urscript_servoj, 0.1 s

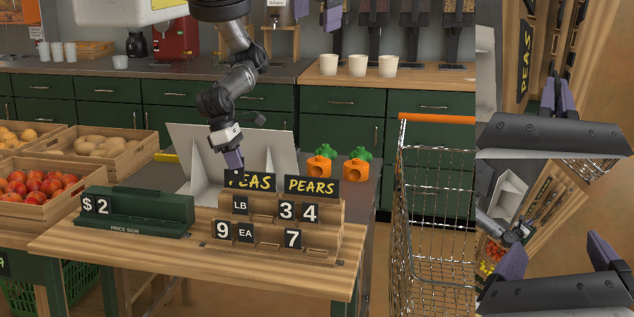R joints 79 34 -72 115 -90 89 31, 450 -69 620, -1 27 -96, 75 -63 -19, 94. L joints 21 29 -94 116 1 -87 -87, 218 67 227, 32 0 -95, 0 -100 0, 6. Torso joints 723. Camera 666 -1267 741, -30 89 -34, 95 31 -3
servoj([1.3737, 0.5988, -1.2532, 2.0130, -1.5664, 1.5544, 0.5351]) # right
rq_move(0) # right
servoj([0.3750, 0.5092, -1.6334, 2.0296, 0.0195, -1.5198, -1.5177]) # left
rq_move(238) # left
set_torso([0.723])

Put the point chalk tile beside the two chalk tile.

servoj([0.3021, 0.5019, -1.6882, 2.0594, -0.0781, -1.5644, -1.4677]) # left
rq_move(254) # left
